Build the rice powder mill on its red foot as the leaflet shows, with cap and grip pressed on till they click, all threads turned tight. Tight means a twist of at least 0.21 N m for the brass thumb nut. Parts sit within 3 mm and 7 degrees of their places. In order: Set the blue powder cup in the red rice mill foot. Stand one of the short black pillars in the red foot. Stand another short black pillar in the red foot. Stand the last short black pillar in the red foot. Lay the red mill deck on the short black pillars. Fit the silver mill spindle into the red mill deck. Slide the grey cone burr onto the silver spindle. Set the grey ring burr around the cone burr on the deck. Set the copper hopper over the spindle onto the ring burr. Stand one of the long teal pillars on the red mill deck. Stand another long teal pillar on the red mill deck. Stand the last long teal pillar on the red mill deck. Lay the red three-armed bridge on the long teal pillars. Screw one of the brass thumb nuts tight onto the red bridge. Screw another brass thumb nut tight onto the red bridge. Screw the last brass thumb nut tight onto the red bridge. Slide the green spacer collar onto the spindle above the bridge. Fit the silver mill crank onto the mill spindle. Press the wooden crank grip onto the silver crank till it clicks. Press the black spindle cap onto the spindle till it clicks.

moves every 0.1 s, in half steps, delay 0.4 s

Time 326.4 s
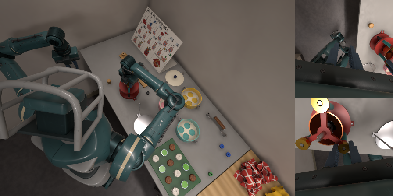C564 R487710375500600500565500424025e543664326 L411679378499600501595500531025e341650371

R500500500500606500500
R500500502500604500500
R500500502500604500500
R500500502500606500500
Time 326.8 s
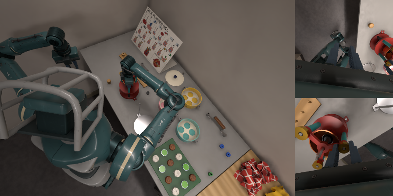C564 R487710375500600500493500400025e543664326 L411679378499600501595500531025e341650371

R500500502500606500500
R500500502500606500500
R500500502500606500500
R500500502500606500500
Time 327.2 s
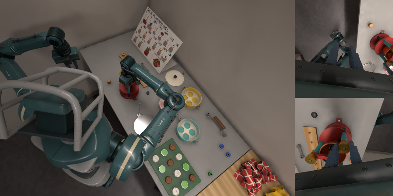C564 R487710374501600500426501433025e543664326 L411679378499600501595500531025e341650371

R500500502500604500500
R500500502500604500500
R500500502500606500500
R500500502500606500500
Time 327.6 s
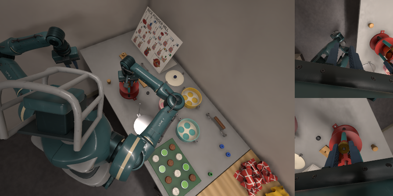C564 R487710374501600500400501505025e543664326 L411679378499600501595500531025e341650371

R500500502500606500500
R500500500500462500500
R500500500500418500500
hold
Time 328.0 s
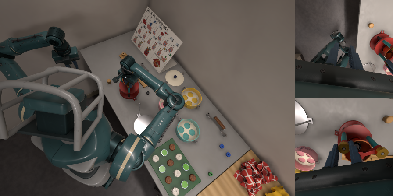C564 R487710374500600500431500573025e543664326 L411679378499600501595500531025e341650371

hold
hold
R500500500500508500500
R500500500500516500500
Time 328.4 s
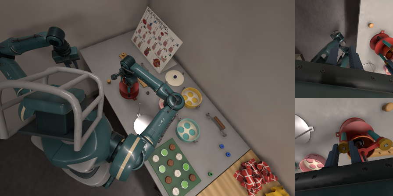C564 R487710375500600500427500568025e543664326 L411679378499600501595500531025e341650371

R500500500500522500500
R500500500500522500500
R500500500500516500500
hold
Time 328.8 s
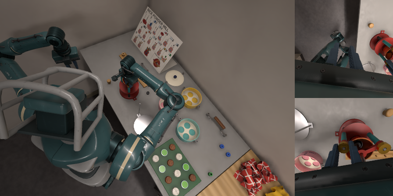C564 R487710375500600500429500571025e543664326 L411679378499600501595500531025e341650371

hold
R500500500500502500510
hold
hold
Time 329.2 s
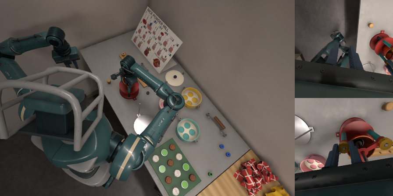C564 R487710374500600500436500577025e543664326 L411679378499600501595500531025e341650371

hold
R500496500
R500476500
R502452498500500500507
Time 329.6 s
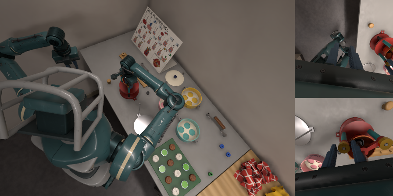C564 R487710375500600500437500578035e543664326 L411679378499600501595500531025e341650371

R509436491
R523438478e519446481
R542464459e542458461
R559494442500498500500
R572516432
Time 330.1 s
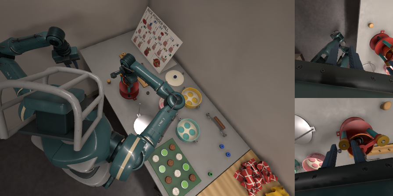C564 R487704374500600500437500578042e543660326 L411679378499600501595500531025e341650371

R576524429498498500500
R575526427498498500500
R575526427500496500500
R575526427
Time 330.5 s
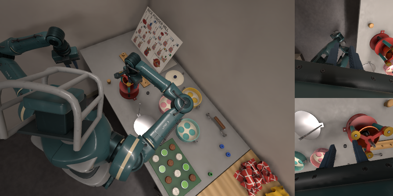C564 R497698364501600501436500577042e555656315 L411679378500600501595500531025e341650371

R575526427498498500500
R575526427498498500500
R576526429500496500500
R576526429
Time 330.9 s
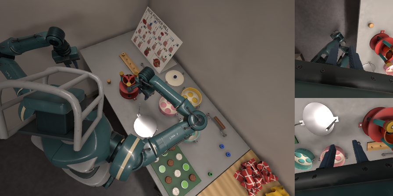C564 R513703349501600501435500576042e568661295 L411679378500600501595500531025e341650371

R573526427
R573526427498498498500
R575526427498496500500
R575526427500496500500
